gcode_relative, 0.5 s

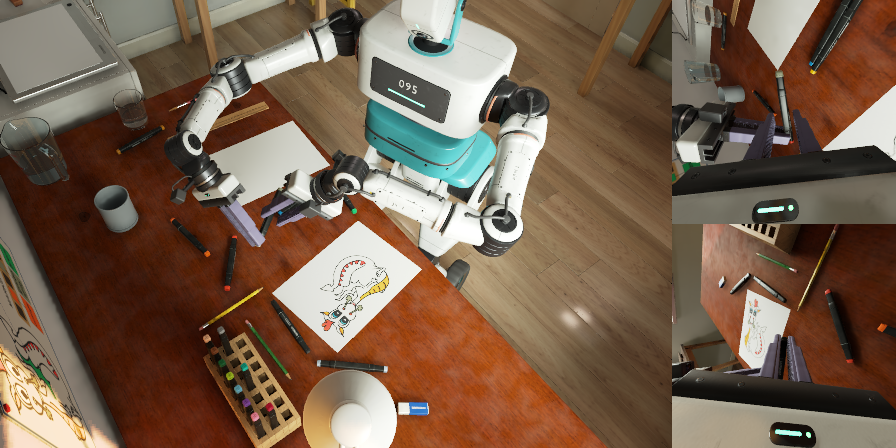R 564 -115 104, -3 65 -76, 4 -76 -65, 12. L 503 -110 133, 26 -62 -74, -42 62 -67, 34. Base. Camera 1034 441 1133, -48 -34 -81, -60 80 2

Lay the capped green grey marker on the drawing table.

T1 G91 G1 X-15.0 Y14.1 Z1.6 A-6.0 B-11.6 C14.1 S0.0
T2 G91 G1 X-47.8 Y25.9 Z3.6 A1.6 B10.4 C4.4 S36.8
